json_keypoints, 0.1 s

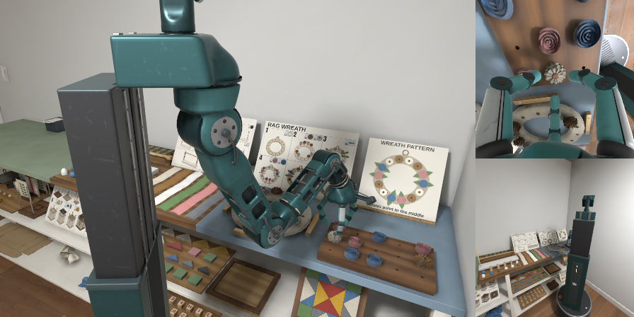R 465 248 943, 0 1 -100, -93 -36 0, 53, tips 0 -35 152, 30 17 153, -30 17 152. Base. Camera 119 -634 1535, 3 93 -38, 100 -3 0
{"arm": {"points": [464.7, 247.3, 1062.7, 498.7, 261.0, 942.8, 430.8, 234.9, 942.6], "thumb": [0.0, -34.7, 152.5], "index": [29.9, 17.3, 152.6], "middle": [-30.1, 17.4, 152.1]}, "base": [0.0, 0.0, 0.000]}

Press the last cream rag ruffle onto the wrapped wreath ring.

{"arm": {"points": [465.1, 247.0, 1050.1, 499.4, 259.9, 930.1, 431.2, 234.0, 930.0], "thumb": [0.0, -34.8, 152.5], "index": [30.1, 17.2, 152.7], "middle": [-30.4, 17.0, 152.1]}}
